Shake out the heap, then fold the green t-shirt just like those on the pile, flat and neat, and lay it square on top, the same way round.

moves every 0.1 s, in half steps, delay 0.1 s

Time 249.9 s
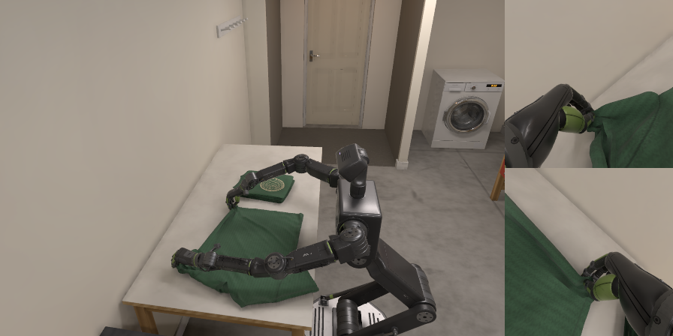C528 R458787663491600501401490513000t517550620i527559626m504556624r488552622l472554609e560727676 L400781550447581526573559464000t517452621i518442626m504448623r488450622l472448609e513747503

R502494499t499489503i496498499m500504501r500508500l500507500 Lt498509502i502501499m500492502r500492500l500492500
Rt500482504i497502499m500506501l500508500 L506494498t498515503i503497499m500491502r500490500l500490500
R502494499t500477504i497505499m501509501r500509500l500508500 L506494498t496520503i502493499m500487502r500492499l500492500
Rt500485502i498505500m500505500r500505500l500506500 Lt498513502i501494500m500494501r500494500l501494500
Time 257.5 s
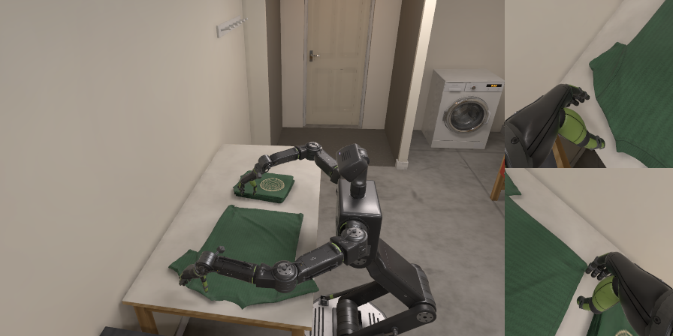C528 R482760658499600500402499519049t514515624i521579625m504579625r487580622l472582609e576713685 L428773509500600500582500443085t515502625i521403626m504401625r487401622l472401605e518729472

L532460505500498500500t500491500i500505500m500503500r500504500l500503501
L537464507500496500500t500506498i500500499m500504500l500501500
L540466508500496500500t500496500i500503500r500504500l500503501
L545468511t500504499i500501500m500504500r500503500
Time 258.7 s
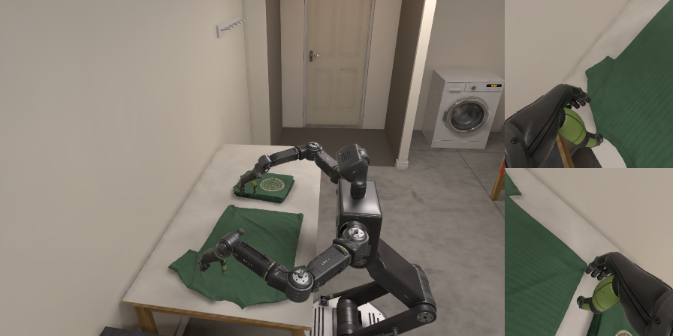C528 R482760658499600500402499519049t514515624i521579625m504579625r487580622l472582609e576713685 L449758514500600500585500448070t515495624i521411626m504411625r487410622l472408608e529722456

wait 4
L503498501
hold
hold
hold
B497499500
B487498500
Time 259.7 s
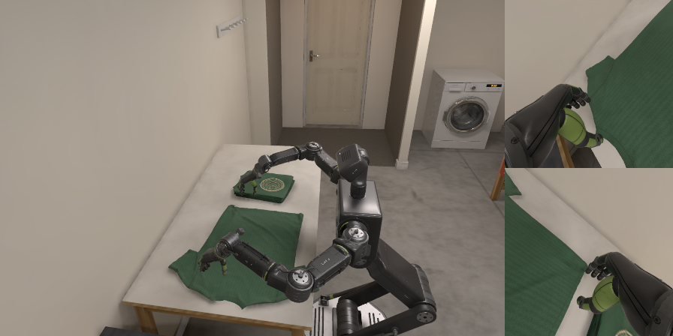C528 R482760658499600500402499519049t514515624i521579625m504579625r487580622l472582609e576713685 L449758514500600500586500448070t515496624i521411626m504411625r487410622l472408608e529722456

L504496500 B473495501
B460493501
B450491501
B443489501
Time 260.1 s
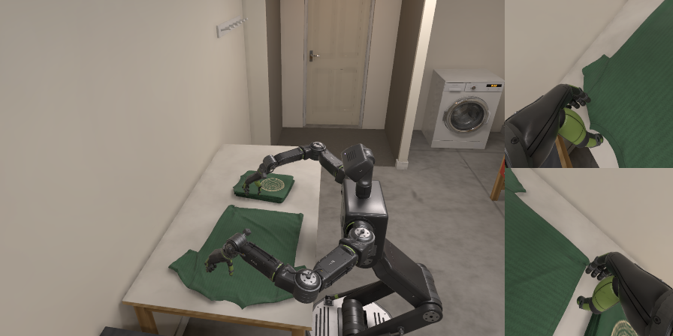C528 R492760657500600500402500519049t514515624i521579625m504579625r487580622l472582609e587713685 L458758514501600500586500449070t515496624i521411626m504411625r487410622l472408608e540722455

B441489501
B443489501
B448490501
B455491501
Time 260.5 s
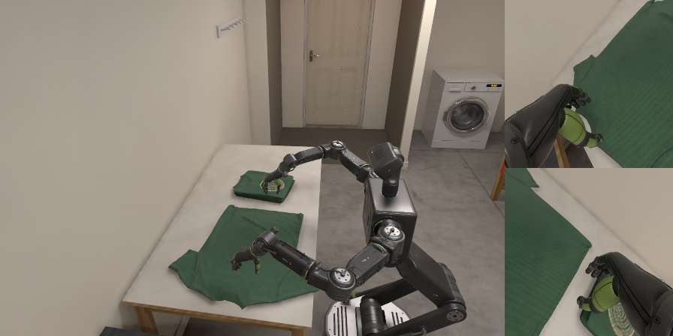C528 R519760657499600500402499519049t514515624i521579625m504579625r487580622l472582609e612713684 L486757513500600500586500449070t515496624i521411626m504411625r487410622l472408608e566722455

B465494501
B478496501
hold
hold
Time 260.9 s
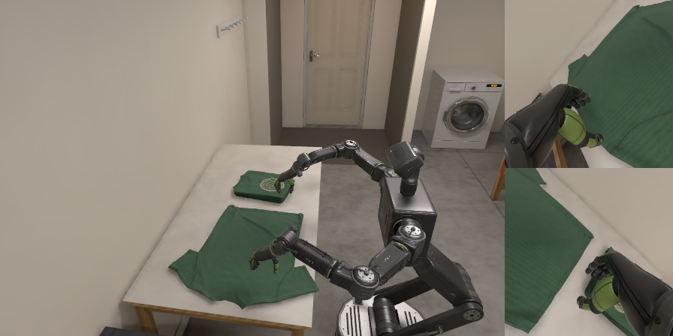C528 R535760656499600500402499518049t514515624i521579625m504579625r487580622l472582609e627713684 L503757513500600500586500449070t515496624i521411626m504411625r487410622l472408608e582722455

hold
hold
R508494499500500500500
hold
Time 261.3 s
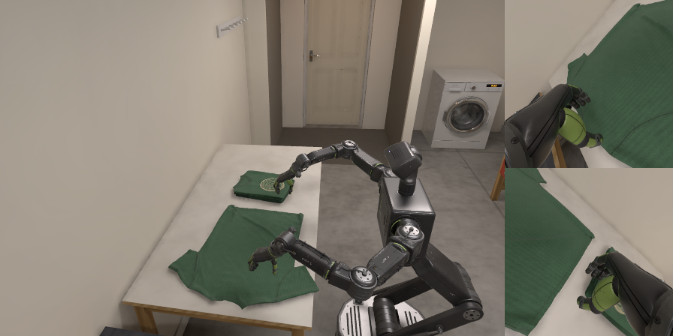C528 R533761656500600500402500518049t514515624i521579625m504579625r487580622l472582609e627713684 L500759513501600500586500449070t515496624i521411626m504411625r487410622l472408608e582722455

hold
hold
R498500501
hold
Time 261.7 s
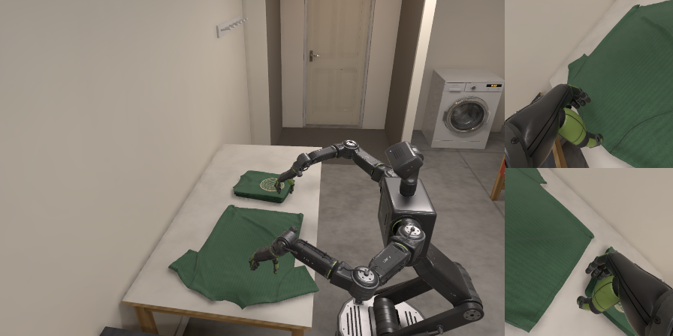C528 R534760656500600500402500518049t514515624i521579625m504579625r487580622l472582609e627713684 L501758513500600500586500449070t515496624i521411626m504411625r487410622l472408608e582722455

R504498499 L506496500t500499500i500499500r500501500l500501500
R510496494 L518496502500496500500i500501500
R515496488 L531498503501490502500i500499500r500502500l500501501
R519500482501502502500 L548500503501484502500t500494500i500502500m500502500
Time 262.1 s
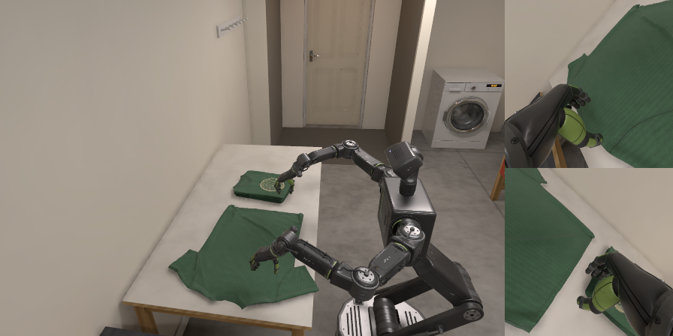C528 R534760656500600500402500518049t514515624i521579625m504579625r487580622l472582609e628713684 L503758513500600500587500450069t515495624i521410626m504411625r487410622l472409608e583722454

R522502479t501499500 L562502504500480500500t500498500i500503500m500503500r500502500l500502501
R527506475 L571506507500476500500t501490500i500505500m500503500
R529508474500502500500t500499500 L576512507500472500500t500499500m500503500r500503500l500503500
R529512474 L576516507500472500500t500494500r500502500
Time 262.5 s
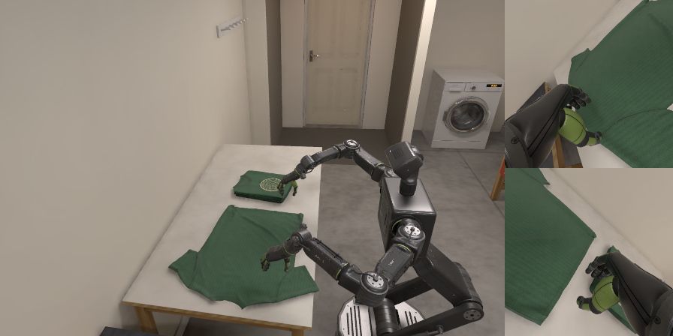C528 R539761651499600501402499519050t515514624i521579625m504579625r487580622l472582609e629713685 L515759514499600500593501463062t515491624i521414626m504413625r487412622l472411609e589722448

R525516475501502502500m500501500r500501500 L571518507500472500500t500491499i500504500m500504500r500503500l500502500
R523520476 L564522505500472500500t500499500i500501500m500501500
R524520478500502500500 L558526506500472500500r500503500l500502500
R522524479500502500500 L555528504500472500500t500506500i500501500m500501500e502500499
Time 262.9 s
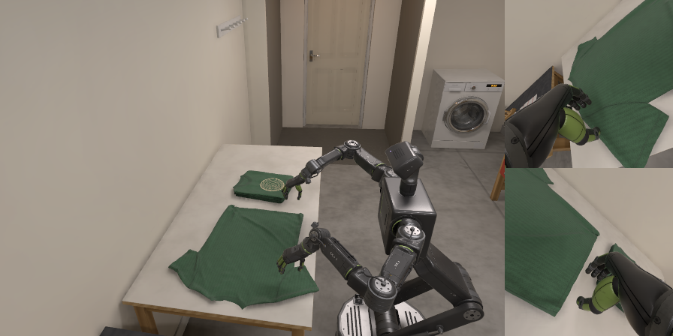C528 R544765646498600501402498521050t515514624i521579625m504580625r487580622l472582609e631714686 L530763515498600500599502484051t515483624i521417626m504417625r487415622l472413609e593724444

R521526481t500499500i500501500l500501500 L553528505500472500500t500501500i501500500m500501500r500503500l500503500
R519526482499502503500 L546530504501472502500t500494500i500502500
R518528485 L542534503500472500500t499500500i500500499
R516534485500502500500 L537538503500476500500t500494500i500504500m500502500
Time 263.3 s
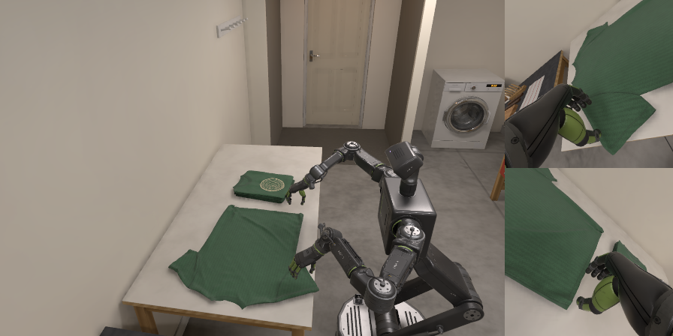C528 R548770641497600501402497522051t515514624i522580625m504580625r487580622l472583609e631717686 L541770516497600500600503505054t515486624i521417626m504417625r488418622l472417609e593725444

R512540487 L533542502500482500500t500503500i500502500m500503500
R511546489 L527546503500488500500t500502500i500501500m500502500
R510546492 L520546501500490500500
R507538495 L515536501
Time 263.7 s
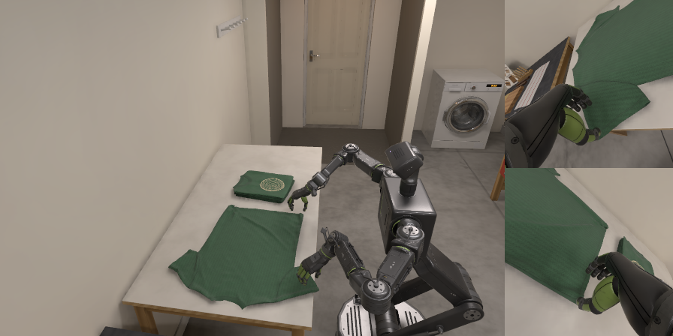C528 R551780638498600501403498523052t515513624i522580625m504580625r487580622l472583609e630720686 L548780517497600500598503520050t515485624i521420625m504419625r488419622l472417609e591729446

R505526496e495506498 L511524500500496500500
Re497498499 L506512500
R502500499
hold
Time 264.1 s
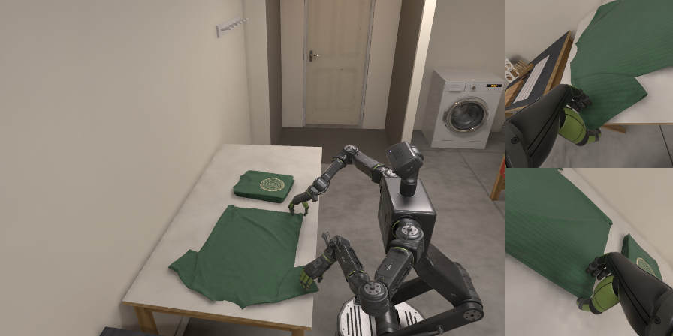C528 R552786638498600500403498523052t515513624i522580625m504580625r487580622l472583609e629722686 L550786517497600500597503524052t515486624i521420625m504419625r488419622l472417609e590732447

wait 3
R500498500
hold
R500496500
hold
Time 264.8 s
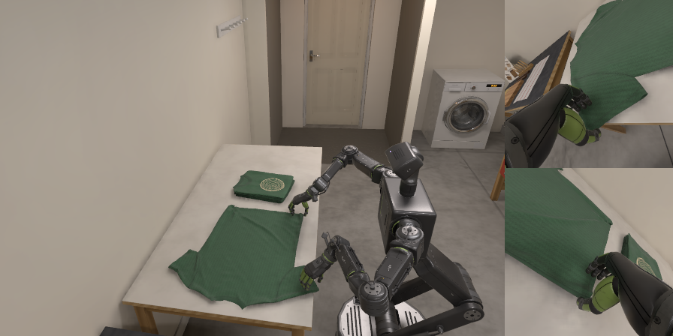C528 R552786638498600500403498523052t515513624i522580625m504580625r487580622l472583609e629722686 L550786517497600500597503524052t515486624i521420625m504419625r488419622l472417609e590732447

hold
hold
R503502501 L503502501
R503506501 L503506501
R502508499 L502508499
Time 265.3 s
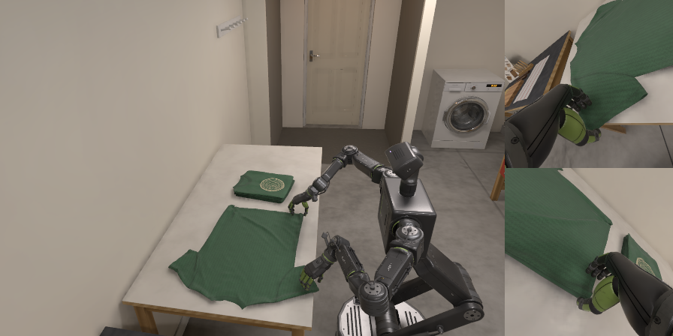C528 R552786638498600501403498523052t515513624i522580625m504580625r487580622l472583609e629722686 L550786517497600500597503524052t515486624i521420625m504419625r488419622l472417609e590732447

R502508499 L500506500
R502506499 L500502500
L502500499
R502500499 L502500499
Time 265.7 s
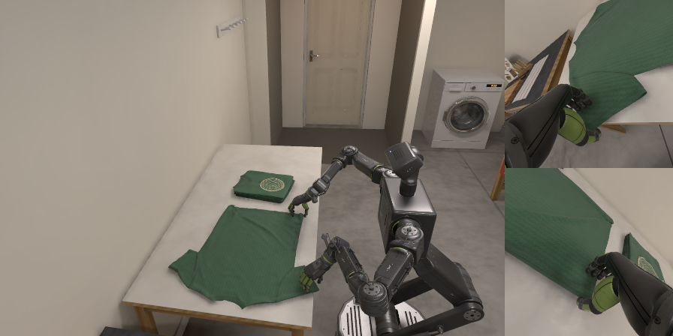C528 R552788638498600501403498523052t515513624i522580625m504580625r487580622l472583609e629723686 L550788517497600500597503524052t515486624i521420625m504419625r488419622l472417609e590733447

L502500499
R502500499 L502500499
R500500500 L502500499
R500500500 L502500499
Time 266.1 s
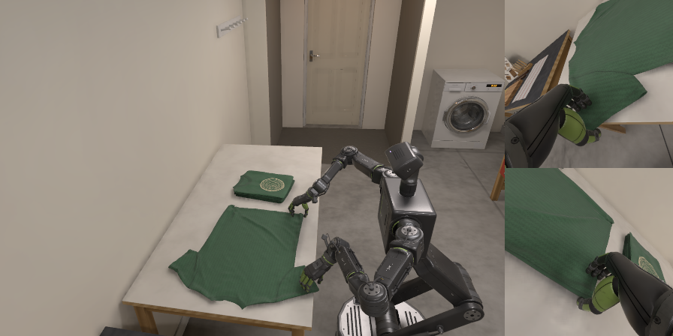C528 R552789638498600501403498523052t515513624i522580625m504580625r487580622l472583609e629723686 L550788517497600500597503524052t515486624i521420625m504419625r488419622l472417609e590733447

R502500499t500501500i499499500m500499500r500499500l500499500 L502500499t500499500i500501500m500501500r500501500
R500500500t500504500i499498500r500498500l500498500 L500500500t500496500i500502500r500506500l500506500
R498500501t501510499i500495500m500497500r500496500l500496500 L500500500t501489499i500506500m500503500
R498500501t500506500i500497500m500498500r500494500l500494500 L497500499t500495500i500503500m500502500r500505500l500505500
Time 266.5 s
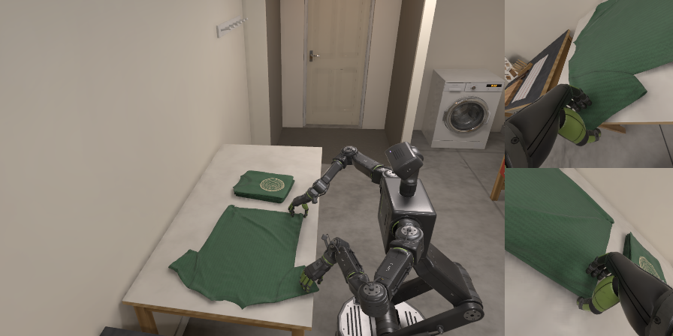C528 R551789638498600501403498523050t515514624i521579625m504580625r487580622l472582609e629723686 L550789517497600500597503524050t515485624i521420625m504420625r488421622l472418609e590733447

R498500501t501515498i500492499m500494499r500494500l500494500 L497500499t501484497i500509499m500506499r500504500l500504500
R498498501t502525493i500486497m500491498r500494500l500494500 L497500499t500497500i500503500m500502500r500504500
R498500501t502526492i500485497m500490498r500495500l500495500 L497500499t501485497i500509499m500505499r500504500l500504500
R496500501t502519493i500487497m500491498r500494500l500494500 L497500499t502478493i500514497m500508498r500504500l500504500
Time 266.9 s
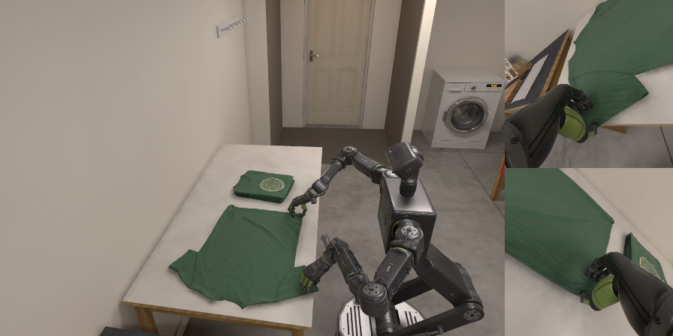C528 R551789638498600500403498523025t516532622i521570624m504573624r487573622l472575609e628723685 L549789516497600500597503524030t516472623i521428625m504425625r488427622l472425609e590733447

R496500501t500503500i500495500m500494500r500494500l500494500 L497500499m500508498r500504500l500504500
R498500501t499494504i500499501r500494500l500494500 L497500499t501487496i500509498m500507499r500505500l500505500
R498500501t499492504i500501501m500499501r500495500l500495500 L497500499t499500501i500502500r500505500l501505500
R498500501t499492503i500502501m500500501r500498500l500497500 L497500499t499503502m500502501r500505500l501505500
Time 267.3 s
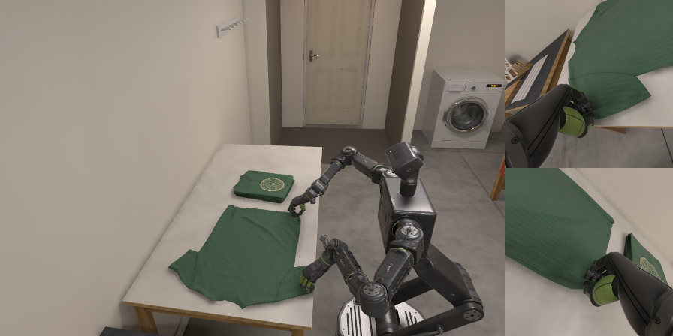C528 R550790638498600500403498523003t517544619i521560623m504564623r487565622l472567609e628724685 L548790516497600500597503524003t517454618i521439623m504433623r488432622l472430609e590733447

R497502499t499492503i500503501m500501501l501500500 L497500497t499505503i500501501r500504500l500504500
R497502499t499490503i500504502m500501501r500502500l500502500 Lm500501501r500503500l500503500
R496502501t499493503r500501500l500501500 L497500499r500502500l500503500
R496502501t500499501i500501501r500497500l500497500 L497500499t500495498i500503499m500503500r500503500l500503500
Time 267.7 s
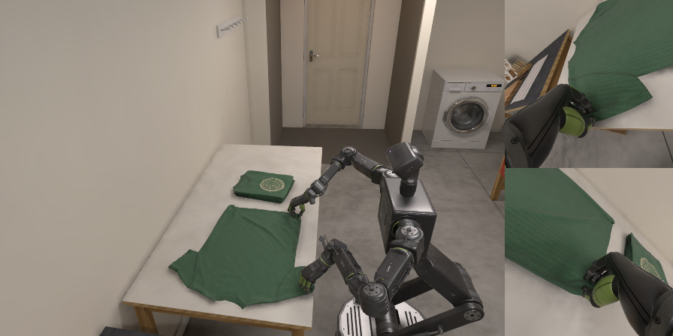C528 R549790638498600501403497523013t516535622i521562624m504564624r487564622l473566609e627724685 L547790516497600500597503524005t516458621i521441624m504436624r488438622l472436609e590733447

R498502501500500500500t501510498i500496499m500498500 L497500499t500496499
R498502501t502522492i500489496m500494498r500496500l500496500 L497500497t501489495i499506498m500504499
R498502501t503527488i499486495m501492497 L497498497t502486494i499508498m500504499r500501500l500501500
R498500501t503523488i499487495m501492497r500498500l500498500 L497498499t503480490i499512496m500506498r500501500
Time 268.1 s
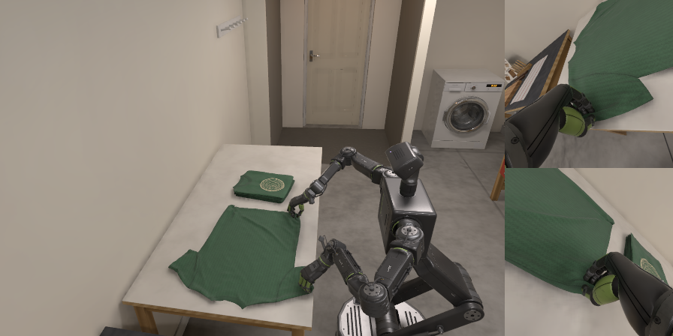C528 R548790639497600501403497523003t516542621i521559624m504562624r487561622l472563609e626724685 L547790516497600500597503524001t516457621i521442623m504439624r488440622l472438609e590733447

R498498501i499486495r500498500 L497500499t503479489i500514495r500501500l500501500
R496498501t503522489m500495499l500498500 L497500499t503478488i500515494m500506498r500502500l500502500
R496500501t503522488i500484494m500495498r500498500 L497500499t503478488i499516494r500502500
R496500501t503523488m500494498r500498500l500498500 L496500500r500502500l500502500
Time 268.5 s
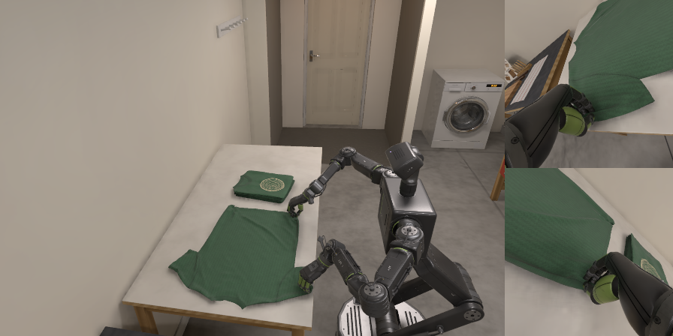C528 R547790639497600501403497523000t516545620i521560624m505558623r487558622l472560609e626724684 L546790515497600500597503524000t516454620i522442624m504441623r488442622l472440609e590733447

R498500501i499483494m500493498l500498500 L496500500t503478488m500506498
R498500501 Li499517493r500501500l500501500
Rt504522488i498483494r500498500l500498500 Lt504477488r500501500l500501500
Rt504523487i498482493m500492497 L502498499i500518493m501506498r500501500l500501500
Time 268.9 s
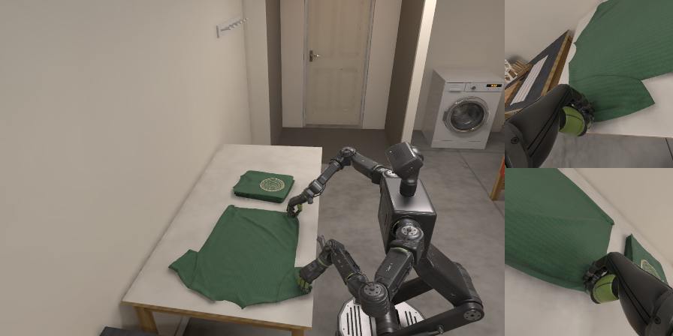C528 R546790639497600501403497523000t515547620i522559625m504558624r487556622l472558609e626724684 L545789515497600500597503524000t515454620i520441624m504443623r488444622l472442609e590733447

Lr500501500l500501500
Rt504524487r500499500l500499500 L500500500i500519493m501507498r500502500l500501500
Ri499482493m501492497 Lt504476487i499519492l500501500
Li499519492m500507497l500501500
Rr500499500 Ll500501500
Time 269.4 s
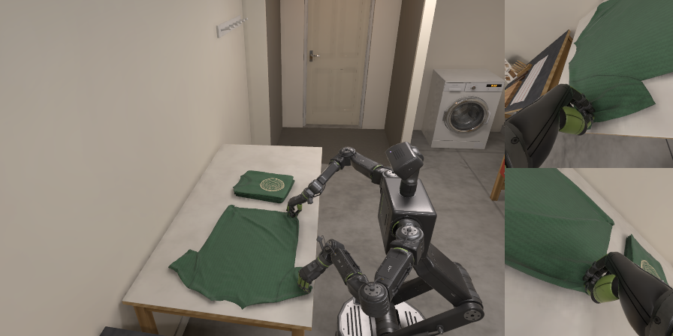C528 R546790639497600501403497523000t515547621i522559625m504557624r487554622l472556609e626724684 L545789515497600500597503524000t516453621i521442625m504443624r488446622l472443609e590733447

R502502499i498482492l500499500 Li498520492m500507497r500501500l500501500
Rm500491496
Ri497482492 Lm501508497
Lt503476487r500501500l501501500
hold
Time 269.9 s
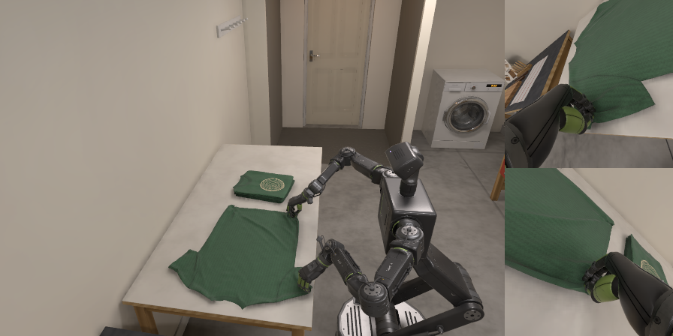C528 R546790639497600501403497523000t514547620i521558625m503557624r487553622l472555609e625724684 L545789515497600500597503524000t516452620i522442625m504443624r488447622l472445609e590733447

Li497520491
Rt506524487 Lm500509496r500501500l500501500
R503500501 L502500499t504476486i499521491
R504498500 L504498499
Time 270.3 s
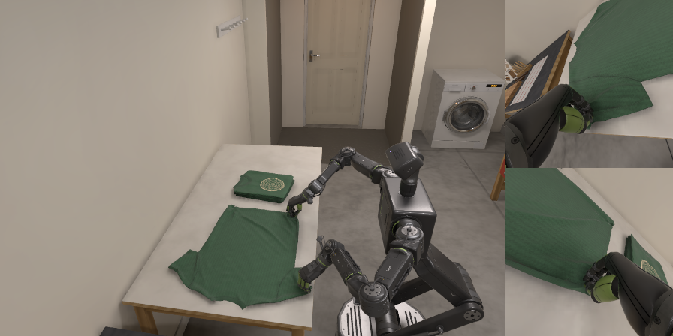C528 R546790639497600500403497523000t513547620i520558625m503557624r487553622l472555609e625724684 L545789515497600500597503524000t514452621i517441626m503443624r488448622l473446609e590733447

R504496500i500481492 L506496498
R506494500r500499500 L506494500i501522491
R506490500 L507490502
R508486499 L507486502
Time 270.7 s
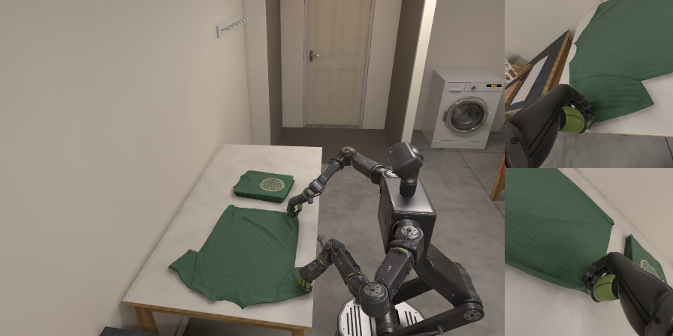C528 R547789639498600501403497523000t514548620i523557625m503558624r487553622l472555609e626724684 L545789515497600500597503524000t515452621i519441626m504443625r488448622l473446609e590733446

R508486499m501490496l500499500 L506486500498500501500
R506486498 L506488500
R506488498 L507488502
R506488500 L507488502
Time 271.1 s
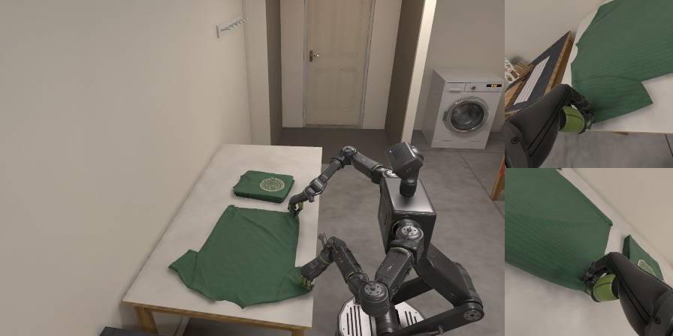C528 R548787638497600500403497523000t515548620i524557625m503557625r487553622l472554609e627723685 L547786515497600499597503524000t515452621i519441626m504443625r488448622l473446609e590732446

R506490500 L506490500
hold
R502496499 L502496499
R502496499
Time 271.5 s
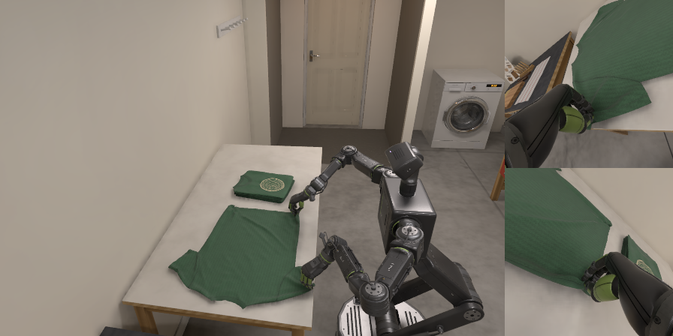C528 R548786638497600501403497523000t515548620i524557625m503557625r487553622l472554609e628722685 L547785515497600499597503524000t515452621i519441626m504443625r488448622l473446609e590732446

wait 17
Ll500501500
hold
hold
hold
hold
hold
hold
hold
hold
hold
hold
hold
R504498500499500498500 L506498500501500497500
R509498501 L513498499500500496500
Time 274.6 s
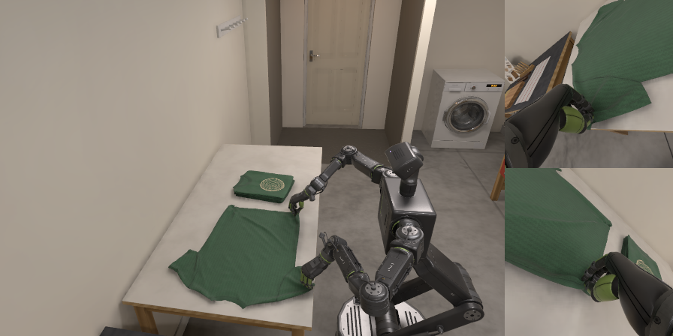C528 R549785638498600500403498523000t515548620i524557625m503557625r487553622l472554609e628722685 L547785515497600499597503524000t515452621i519441626m504443625r488448622l473447609e590732446

R513498499499500498500 L519498499502500493500
R517500500500498496500 L523498500503500490500
R522500500500498496500 L527500498504500488500
R523500500498498494500 L531500497503502486500
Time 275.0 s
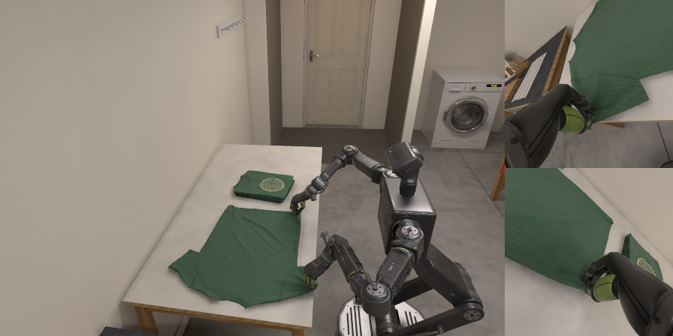C528 R551786638500600500402500522000t515548620i524557625m503557625r487553622l472554609e629722686 L552785515504600501597496524000t515452621i519441626m504443625r488448622l473447609e591731446

R523498500498498494500 L533500498503502486500
R523498500500498494500 L532500499504500488500
R523498500500498494500 L532500499503500486500
R523498500498498494500 L533500498503502486500e510490492
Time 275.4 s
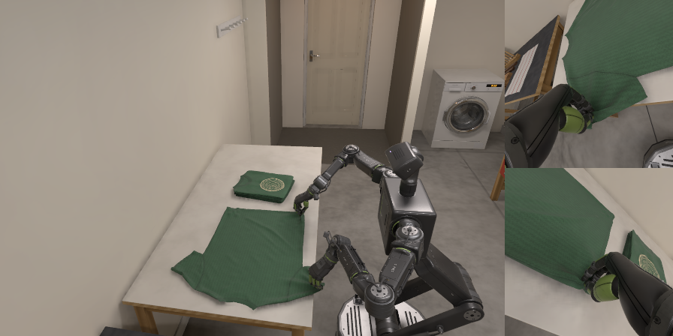C528 R557786638505600499402505521000t515549620i524557625m503557625r487553622l472554609e631722687 L559785515514599503596486523000t515452621i519441626m504443625r488448622l473447609e594731444

R524500501498498494500 L532498499503502486500
R524500501500498494500 L532498499503500486500
R523500500500500494500 L532498499502500489500
R523496500500500496500 L533498496502502489500
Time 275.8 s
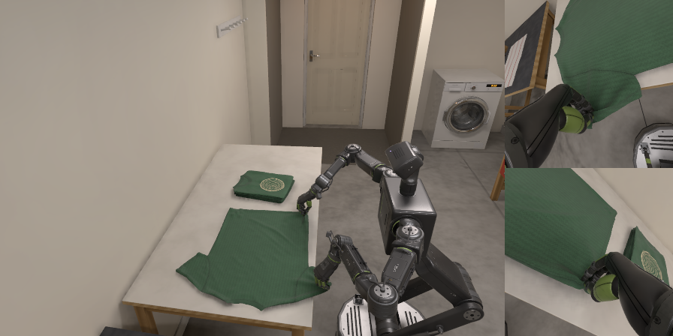C528 R561786638509600498402509519000t515549620i524557625m503557625r487553622l472554609e634721688 L566785515524597505594475521000t515452621i519441626m504443625r488448622l473447609e595729442

R525498499500500496500 L533498498503502486500
R525498499498498494500 L532498499503502486500
R523498500498498494500 L532498499503502486500
R522498502500500494500 L532500499503502486500
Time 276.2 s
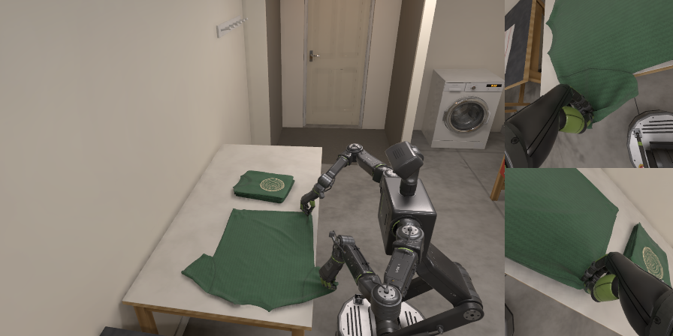C528 R567786638513599498403513518000t515549620i524557625m503557625r487553622l472554609e637721689 L573785514534594507592466519000t515452621i519441626m504443625r488448622l473447609e598729441

R522498500500500494500 L530500499502502489500
R519498499t505523487 L525498499503502490500
R515498499499498496500 L519498499501502491500
R511498500 L513500499
